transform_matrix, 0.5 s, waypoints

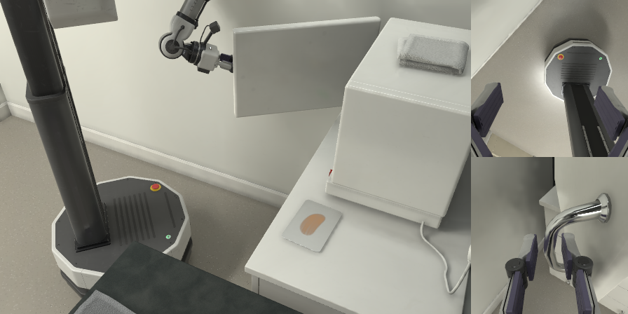R 464 -234 996, 91 -18 -37, -20 -98 0, 27. L 447 249 1085, 0 0 -100, 0 -100 0, 96. Camera 92 -1403 1642, 22 75 -63, 95 -30 -2
right matrix: 0.364 -0.199 0.910 0.464 -0.074 -0.980 -0.185 -0.234 0.928 0.000 -0.372 0.996; gripper: 0.027
left matrix: 1.000 0.000 -0.001 0.447 0.000 -1.000 0.000 0.249 -0.001 0.000 -1.000 1.085; gripper: 0.096

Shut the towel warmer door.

right matrix: 0.365 -0.199 0.909 0.464 -0.074 -0.980 -0.185 -0.234 0.928 0.000 -0.373 0.996; gripper: 0.000
left matrix: 1.000 0.000 0.000 0.447 0.000 -1.000 0.001 0.249 0.000 -0.001 -1.000 1.086
